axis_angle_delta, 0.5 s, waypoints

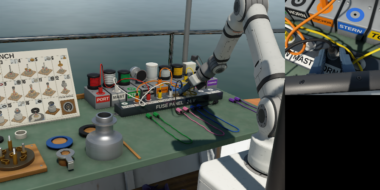R 725 -142 913, 64 31 -71, 42 -91 -1, 28. Camera -517 771 1429, 82 -46 -34, -48 -88 3

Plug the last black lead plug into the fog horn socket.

position: -10.1 -5.0 11.4; rotation: -0.98 -0.20 0.08 27.6
